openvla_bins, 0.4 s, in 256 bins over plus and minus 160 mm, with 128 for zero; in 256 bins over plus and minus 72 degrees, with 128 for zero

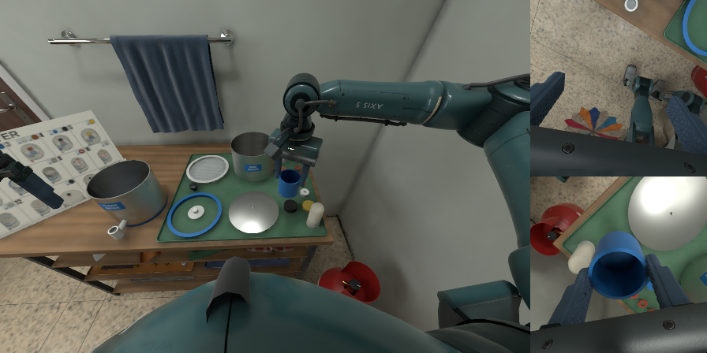R 66 1 471, 0 71 71, -91 -30 30, 57. L -439 57 311, -1 71 71, 95 -22 23, 110. Base. Head -8 45. Camera 564, 0 -71 -70

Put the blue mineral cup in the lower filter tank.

128 128 128 128 128 128 109 128 128 128 128 128 128 255 155 157 147 128 128
